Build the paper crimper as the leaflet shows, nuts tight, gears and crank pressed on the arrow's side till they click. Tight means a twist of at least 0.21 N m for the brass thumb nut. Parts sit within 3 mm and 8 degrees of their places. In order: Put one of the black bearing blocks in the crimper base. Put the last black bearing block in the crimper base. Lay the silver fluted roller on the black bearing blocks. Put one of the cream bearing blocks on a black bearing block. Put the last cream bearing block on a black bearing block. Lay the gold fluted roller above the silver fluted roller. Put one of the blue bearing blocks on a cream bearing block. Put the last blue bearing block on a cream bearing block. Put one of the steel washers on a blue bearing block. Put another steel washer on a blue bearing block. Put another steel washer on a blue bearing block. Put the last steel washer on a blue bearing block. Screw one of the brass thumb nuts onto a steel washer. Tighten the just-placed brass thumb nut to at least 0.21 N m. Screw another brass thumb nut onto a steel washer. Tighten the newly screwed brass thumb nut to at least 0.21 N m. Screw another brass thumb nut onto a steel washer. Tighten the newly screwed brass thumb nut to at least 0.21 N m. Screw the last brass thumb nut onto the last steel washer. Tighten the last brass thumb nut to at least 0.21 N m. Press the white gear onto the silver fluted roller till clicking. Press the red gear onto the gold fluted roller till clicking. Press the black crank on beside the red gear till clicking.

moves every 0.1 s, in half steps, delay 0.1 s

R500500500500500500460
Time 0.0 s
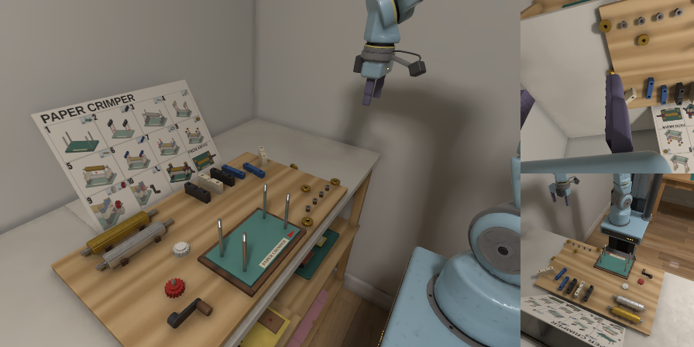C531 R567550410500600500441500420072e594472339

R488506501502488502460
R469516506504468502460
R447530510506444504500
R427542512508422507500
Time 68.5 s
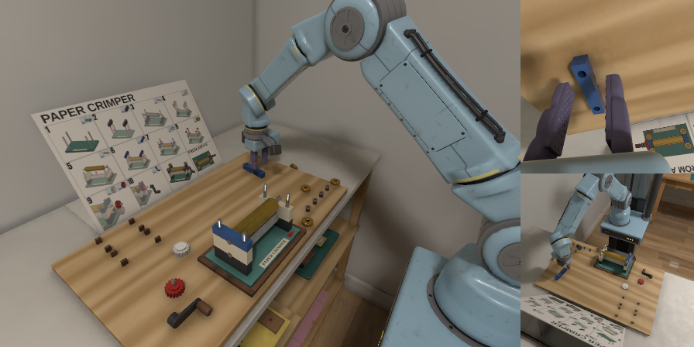C531 R500603423500600500430500429031e542506370

R508536529
R505540516
R501532508
R502522504
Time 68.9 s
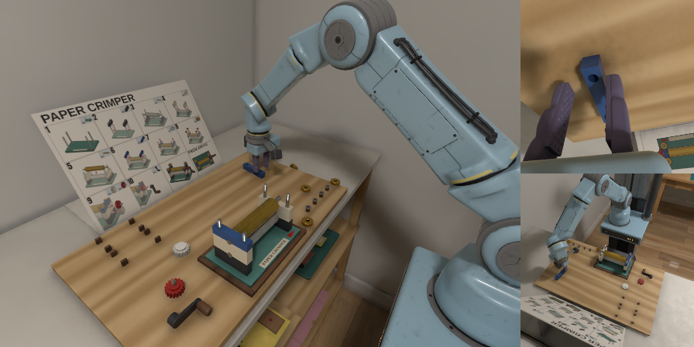C531 R502609428500600500429500429031e541510374

R502510502
hold
hold
R500498500500500500469
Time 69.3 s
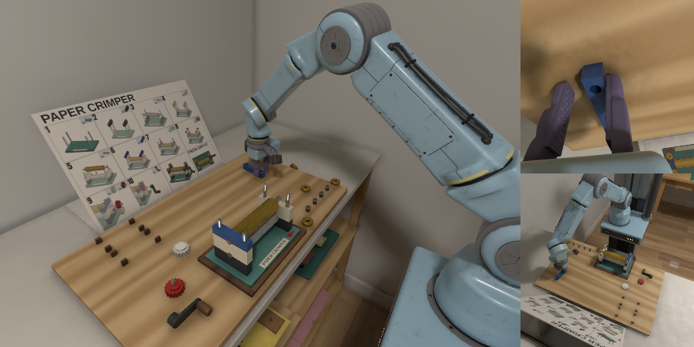C531 R502612428500600500429500429031e540512376

R500500500
hold
hold
hold
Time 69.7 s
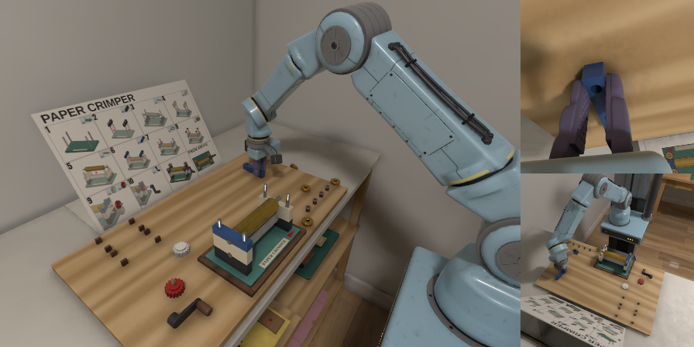C531 R502612428500600501429500429016e540512375

hold
hold
hold
R500478498
R500456494500498500500
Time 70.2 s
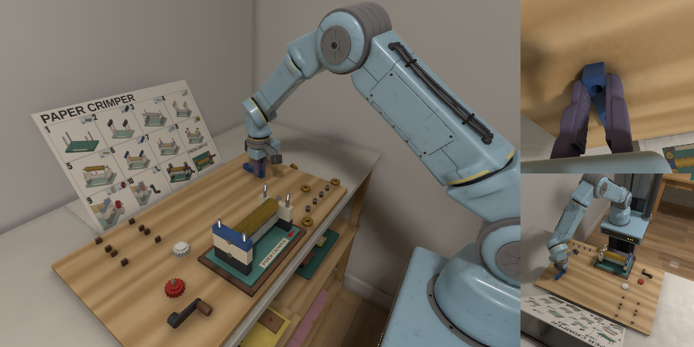C531 R502612428500600501429501429015e540512375

R506434476500496500500
R512430453500494500500
R515436429500492500500
R521450411
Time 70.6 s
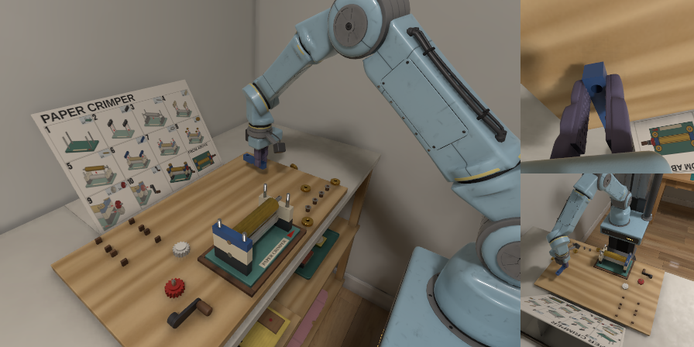C531 R503600423500600501431500427015e544503369

R521462405498494500500
R523468404498494500500
R523470404500494498500
R522470401500494498500
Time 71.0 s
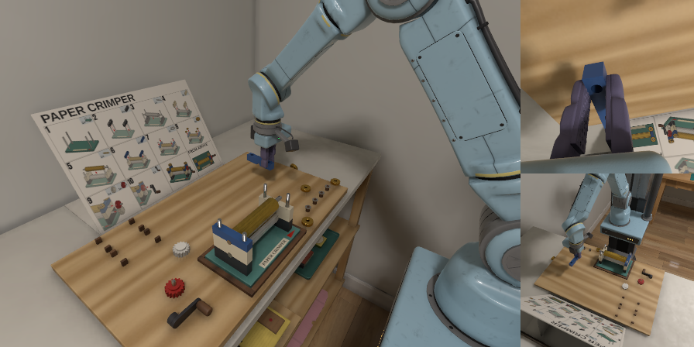C531 R508591403499600500435500424015e552490356

R522468399500494500500
R524470402498494500500
R523472404498494500500
R521476407500494500500
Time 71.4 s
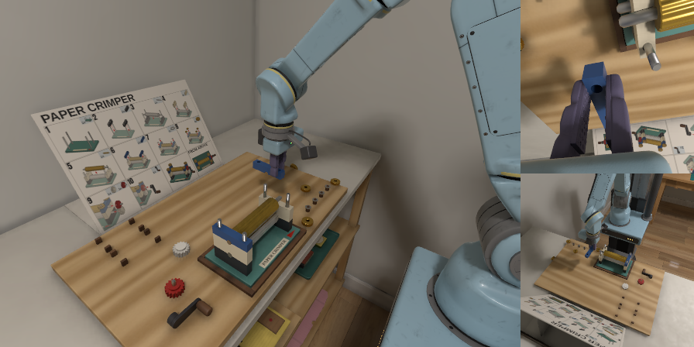C531 R513584382500600501438500422015e561481342

R515490431500494500500
R507506460
R501508484
hold
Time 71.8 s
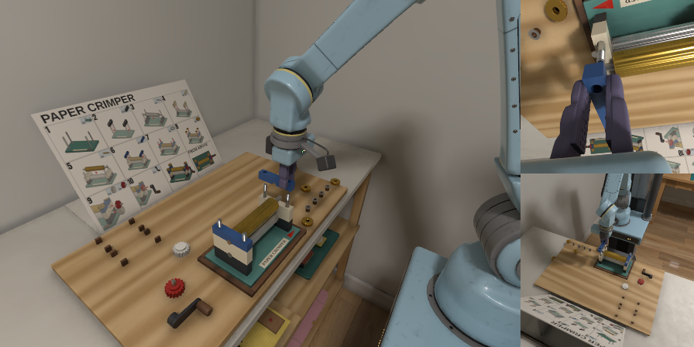C531 R516582367500600500441500419015e568476335

hold
R500500500
hold
R500506500
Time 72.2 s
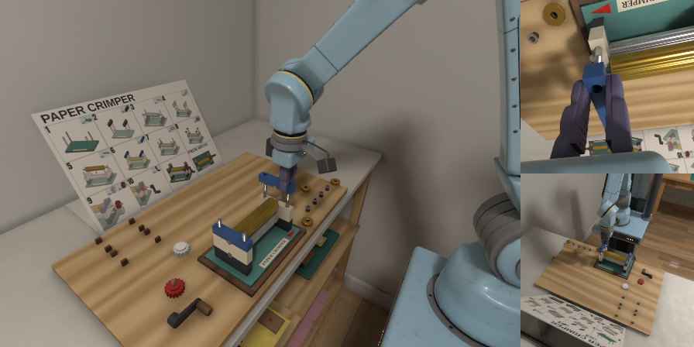C531 R516582366500600500441500419015e568476334

R500512502
R502514502
R502512500
R500508500
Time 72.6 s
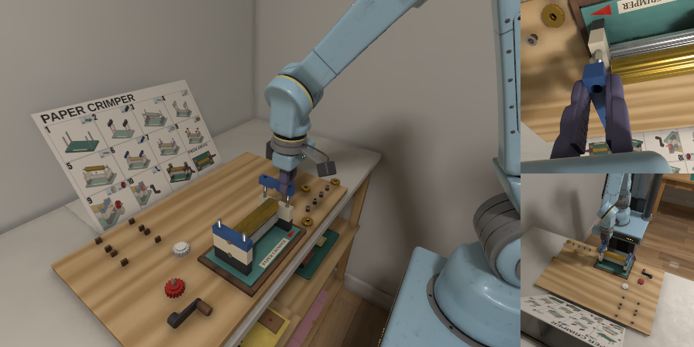C531 R516584366500600500441500419015e567477335

hold
hold
hold
R500514498
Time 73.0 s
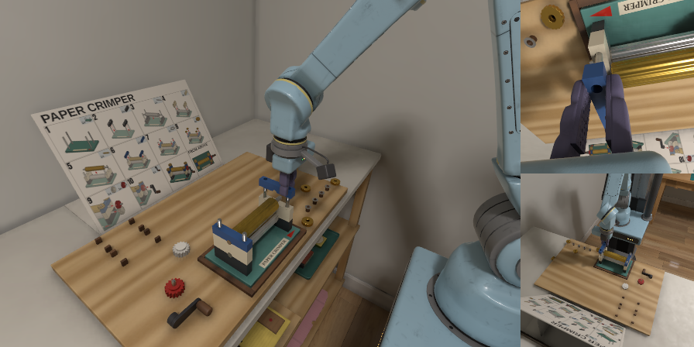C531 R516585366500600500441500419015e566477335

R500526498
R500532500
R500526502
R500520500
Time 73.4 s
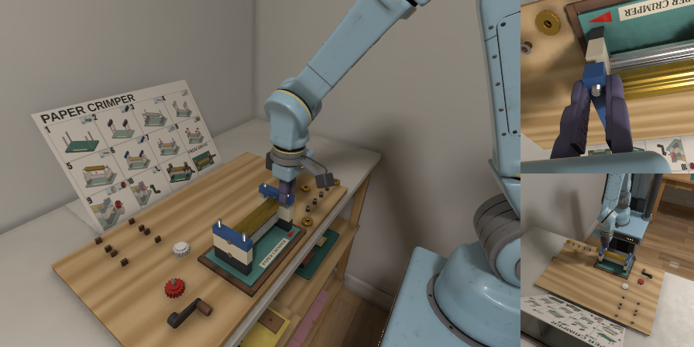C531 R516591366500600500441500419015e563479337

R500512500
R500506500
R500502500
hold
hold
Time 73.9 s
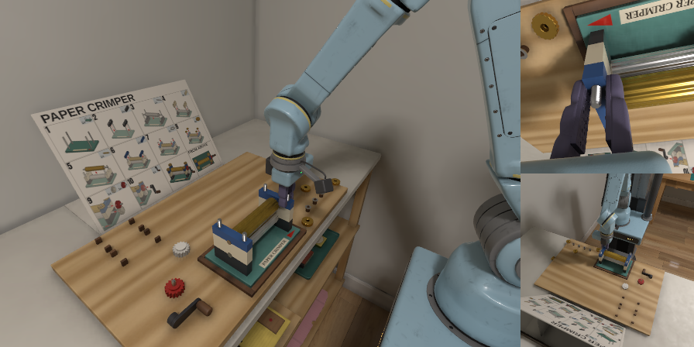C531 R516593366500600500441500419015e561480338

R500502500500500500513
hold
hold
hold
hold
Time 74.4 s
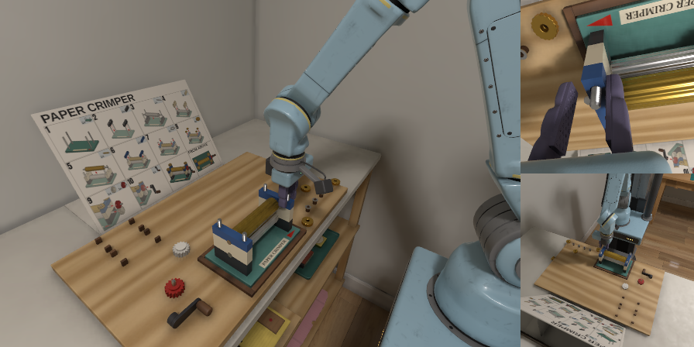C531 R516593366500600500441500419028e561480338

hold
R498488498
R498474498
R500454498500500500503
R504444504
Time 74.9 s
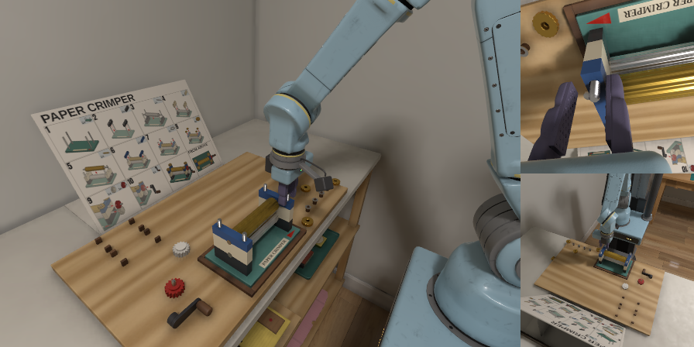C531 R516590366500600500441500419028e562479337

R526458528
R548484554
R559514569
R561536567
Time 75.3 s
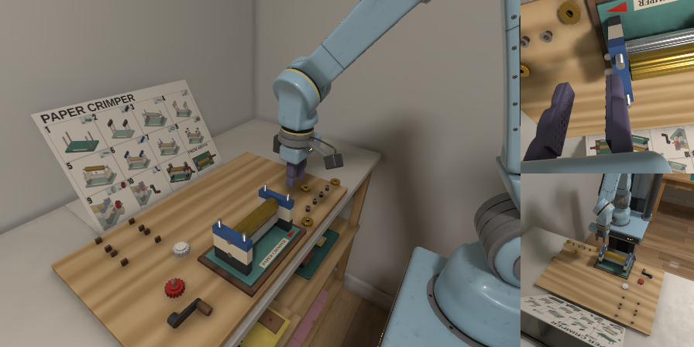C531 R522582372500600500441500419031e570476336

R561548567
R563550569
R561548567
R561548567
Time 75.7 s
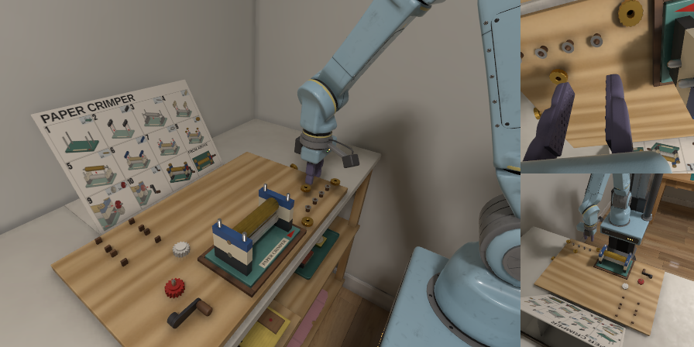C531 R535591386500600500441500419031e569478346

R559546565
R556544560
R544536550
R530524532
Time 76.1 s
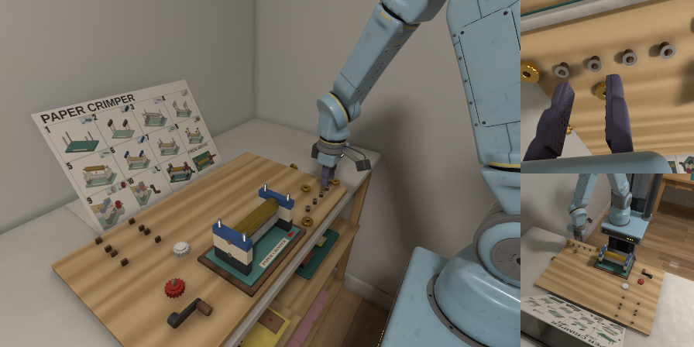C531 R548601400500600500441500419031e569483359

R515512515
hold
hold
R500498500
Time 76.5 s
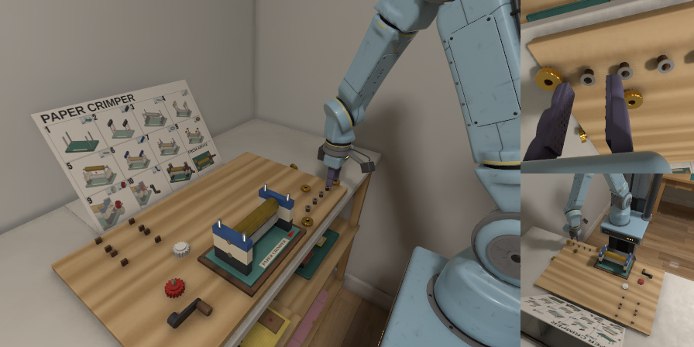C531 R552605405500600500441500419031e569485364

hold
hold
R500498502
hold
R500500500
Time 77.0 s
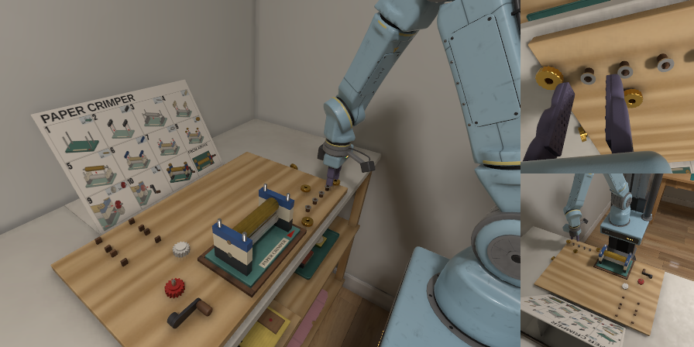C531 R552604405500600500441500419031e569485364

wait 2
R497508514500500500492
R496516526
R496526524
R497530514
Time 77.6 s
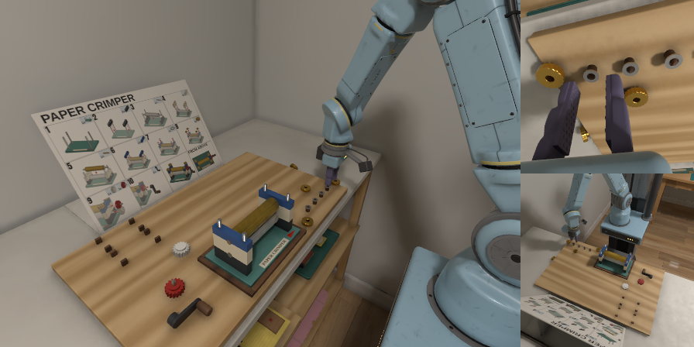C531 R551606408500600500441500419023e568487366

R499524508
R504516506
hold
hold
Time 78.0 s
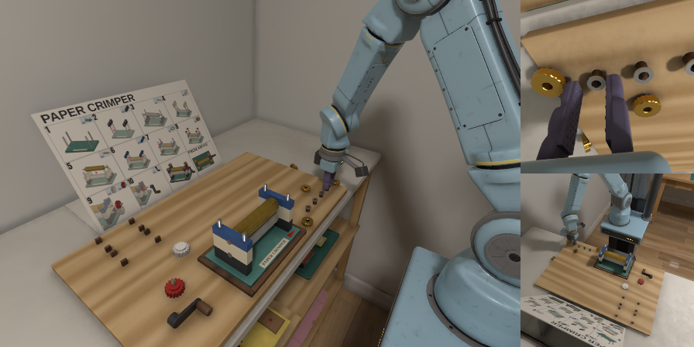C531 R551611410500600500441500419023e567490371

hold
R500500500500500498477
hold
hold
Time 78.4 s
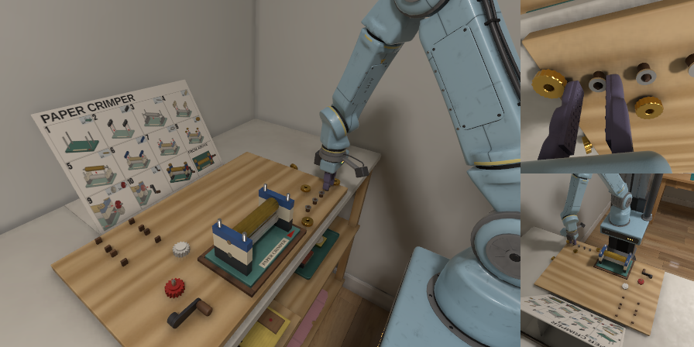C531 R551611410500600500441500419019e566490371

hold
hold
hold
hold
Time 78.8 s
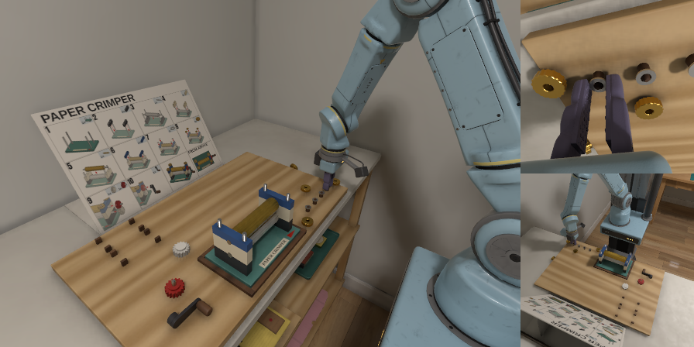C531 R551611410501600500441501419015e566490371

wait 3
R500502500
hold
hold
R498478498
R490452493
R470434476
R449432460
